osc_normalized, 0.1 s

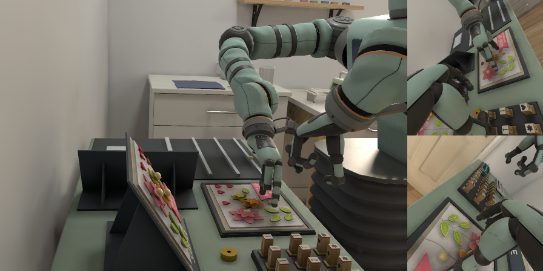R 404 198 840, 1 18 -98, 8 98 18, 59, tips 13 -10 103, 13 86 104, 5 36 62. L 398 360 935, 0 0 -100, -47 88 0, 25, tips 13 -13 91, 13 -65 92, 6 -36 63. Base. Camera 658 920 1152, -17 -95 -26, -99 16 5

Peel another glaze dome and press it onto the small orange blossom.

[-0.003, -0.009, -0.004, -0.013, -0.006, -0.014, -0.16, 0.000, 0.020, -0.014, 0.000, -0.049, -0.044, 0.000, 0.000, 0.000, 0.000, 0.000, 0.000, 0.000, 0.000, 0.000, 0.37, 0.000, 0.000, 0.000, 0.000, 0.000, 0.000, 0.000, 0.000, 0.000, 0.000, 0.000, 0.000]
